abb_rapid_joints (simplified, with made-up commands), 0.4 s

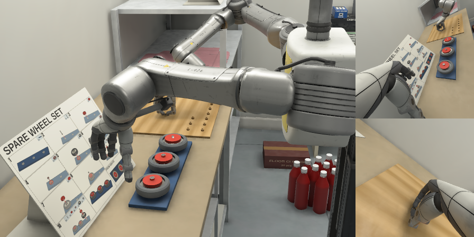R joints 81 79 -96 115 -132 48 -102, 580 -307 23, 4 0 -100, 100 -3 4, 0, tips 18 38 122, 19 61 124, 7 47 74, -11 45 66. L joints 63 111 -58 121 123 -51 -23, 501 443 231, 0 0 -100, -71 70 0, 104, tips 9 10 133, 25 -112 135, 6 -113 135, -11 -113 131. Torso joints 657. Base. Camera 186 1227 708, 20 -89 -41, -98 -20 -4
T_ROB_R: MoveAbsJ [81.0,78.5,-96.3,115.3,-132.4,48.4,-101.8], v10, fine, tool0;
T_ROB_R: g_MoveTo 0.0;
T_ROB_R: Set_thumb [17.6,38.4,122.5];
T_ROB_R: Set_index [19.2,61.2,123.6];
T_ROB_R: Set_middle [7.3,47.2,73.9];
T_ROB_R: Set_ring [-10.5,44.7,65.8];
T_ROB_L: MoveAbsJ [63.2,111.4,-57.8,120.7,123.3,-50.6,-22.9], v10, fine, tool0;
T_ROB_L: g_MoveTo 103.7;
T_ROB_L: Set_thumb [8.8,10.0,133.1];
T_ROB_L: Set_index [24.9,-112.5,134.8];
T_ROB_L: Set_middle [6.5,-112.6,135.3];
T_ROB_L: Set_ring [-11.3,-113.3,131.3];
Set_torso [657.1];
Set_base [0.0,0.0,0.0];

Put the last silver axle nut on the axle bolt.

T_ROB_R: MoveAbsJ [83.3,76.1,-96.0,119.6,-131.2,47.7,-101.9], v150, fine, tool0;
T_ROB_R: Set_thumb [17.6,46.9,119.4];
T_ROB_R: Set_index [20.2,52.6,119.9];
T_ROB_R: Set_middle [7.3,48.3,71.2];
T_ROB_R: Set_ring [-10.5,45.7,63.2];
T_ROB_L: MoveAbsJ [63.3,111.4,-57.7,120.6,123.3,-50.8,-22.8], v10, fine, tool0;
Set_torso [655.6];
Set_base [0.0,-0.2,0.0];
